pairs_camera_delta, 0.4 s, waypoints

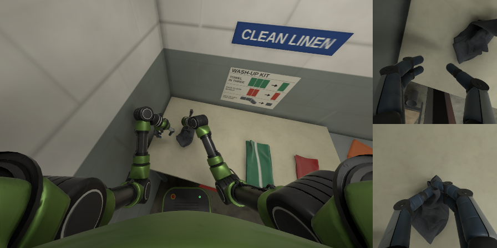R 27 1 899, 12 11 99, 98 16 -14, 0, tips 0 -10 145, 12 6 146, -12 5 147. L -137 67 796, 0 53 85, 100 -7 4, 45, tips 0 32 145, 12 -30 147, -12 -30 147. Base. Camera 1707, 0 -53 -85

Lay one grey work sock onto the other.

R: position x=-25 y=+74 z=-49 rotation rx=+28.3 ry=+6.2 rz=-1.6 thumb thumb_x=+0 thumb_y=+22 thumb_z=-12 index index_x=+0 index_y=-17 index_z=-9 middle middle_x=+0 middle_y=-18 middle_z=-9 | L: position x=+0 y=+0 z=+0 rotation rx=-0.1 ry=-0.1 rz=+0.0 thumb thumb_x=+0 thumb_y=+0 thumb_z=+0 index index_x=+0 index_y=+0 index_z=+0 middle middle_x=+0 middle_y=+0 middle_z=+0 | base forward=+0 left=+0 turn_left=+0.0
